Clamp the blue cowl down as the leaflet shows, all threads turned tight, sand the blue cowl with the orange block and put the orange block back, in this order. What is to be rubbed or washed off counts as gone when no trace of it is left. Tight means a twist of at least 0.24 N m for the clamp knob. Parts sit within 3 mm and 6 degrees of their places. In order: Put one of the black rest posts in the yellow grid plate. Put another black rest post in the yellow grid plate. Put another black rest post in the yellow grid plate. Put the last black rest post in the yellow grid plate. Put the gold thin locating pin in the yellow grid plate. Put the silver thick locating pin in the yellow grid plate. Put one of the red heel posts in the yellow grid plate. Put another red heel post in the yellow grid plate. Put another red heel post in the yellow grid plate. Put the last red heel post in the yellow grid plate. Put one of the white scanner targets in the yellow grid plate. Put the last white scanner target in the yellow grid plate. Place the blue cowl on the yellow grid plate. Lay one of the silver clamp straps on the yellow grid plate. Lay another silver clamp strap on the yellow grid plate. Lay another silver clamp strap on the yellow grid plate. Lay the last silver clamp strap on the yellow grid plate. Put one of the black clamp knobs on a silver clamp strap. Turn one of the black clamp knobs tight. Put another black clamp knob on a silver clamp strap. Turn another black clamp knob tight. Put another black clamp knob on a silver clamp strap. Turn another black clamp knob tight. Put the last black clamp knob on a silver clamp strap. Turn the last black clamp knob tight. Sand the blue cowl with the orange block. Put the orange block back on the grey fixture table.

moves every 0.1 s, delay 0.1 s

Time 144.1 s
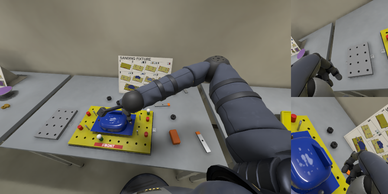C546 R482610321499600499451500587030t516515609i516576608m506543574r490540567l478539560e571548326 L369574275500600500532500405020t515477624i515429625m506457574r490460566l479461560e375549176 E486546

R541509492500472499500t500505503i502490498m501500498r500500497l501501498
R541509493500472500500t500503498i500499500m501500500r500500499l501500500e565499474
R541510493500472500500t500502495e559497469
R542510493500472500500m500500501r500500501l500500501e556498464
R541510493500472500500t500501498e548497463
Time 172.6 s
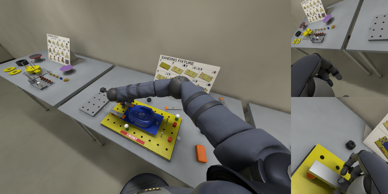C546 R469636362497600501545500589022t517522606i517572608m506544568r490541559l478541553e536566325 L369574275500600500532500405020t515477624i515429625m506457574r490460566l479461560e375549176 E486546

Ri500501500m500500506r500500504l500499503
Rm500500505r500500502
Rr500500502l500500502
hold
R500499500r500500502
Rr500500502l501500502
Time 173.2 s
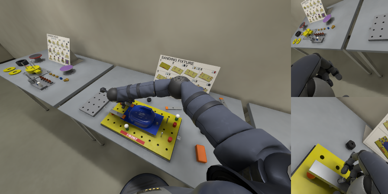C546 R469636362497600501545500589022t516521606i517573608m506543574r490541564l478540558e536566325 L369574275500600500532500405020t515477624i515429625m506457574r490460566l479461560e375549176 E486546

hold
hold
R501488500t500499500r500499501
R505477501e508486503
R518481507500503500500e514485505
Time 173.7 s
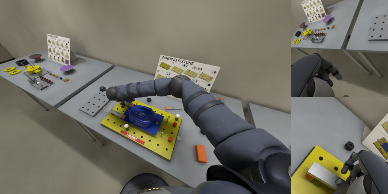C546 R471631362497600502545500589023t516520606i517573608m506543574r490540566l479540559e538565325 L369575275500600500532500405020t515477624i515429625m506457574r490460566l479461560e375550176 E486546

R532492513500508500500
R543498517500510500500
R547499520500511500500
R549500520499511499500e531497502
R548500519499511499500e529495501
